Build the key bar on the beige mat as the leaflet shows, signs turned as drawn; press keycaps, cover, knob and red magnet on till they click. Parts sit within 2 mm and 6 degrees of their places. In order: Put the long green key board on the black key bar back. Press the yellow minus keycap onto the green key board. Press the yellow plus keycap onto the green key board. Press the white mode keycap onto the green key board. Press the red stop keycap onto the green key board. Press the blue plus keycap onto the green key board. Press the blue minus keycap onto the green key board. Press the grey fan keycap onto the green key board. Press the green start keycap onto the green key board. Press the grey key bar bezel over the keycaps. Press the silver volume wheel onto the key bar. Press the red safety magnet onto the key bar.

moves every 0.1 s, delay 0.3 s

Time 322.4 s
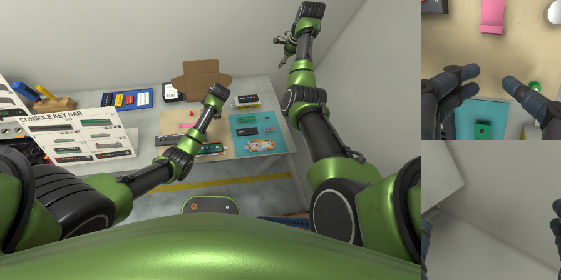C565 R594631438513571570513429569126t500425646i512574647m488574647e573598328 L511688383500600492490508599024t500521645i512480647m488480647e472637293

hold
hold
L499500499
hold
hold
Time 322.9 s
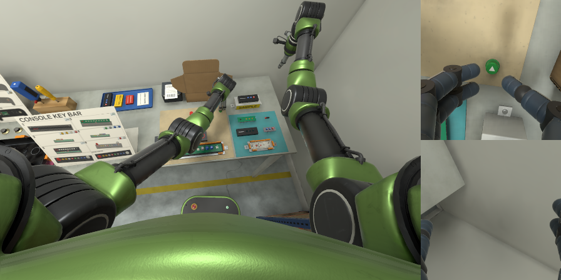C565 R594631437513571570513429569126t500425646i512574647m488574647e573598327 L517694399501600494486506599024t500521645i512480647m488480647e480620309

L499510498
L499519498501500500500
L499524498
L498522498t500496500i500504500m500505500
L498515498t500495500i500505500m500506500
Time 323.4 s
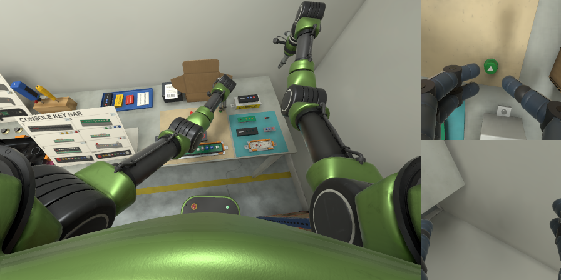C565 R594631438513571570513429569126t500425646i512574647m488574647e573598328 L517695400501600494486506599024t500521645i512480647m488480647e480619310

L498508498t500495500i500505500m500506500
L498503498t500495500i500505500m500506500
Lt500495500i500505500m500506500
Lt500495500i500505500m500506500
L498500496t500498499i500502499m500503499
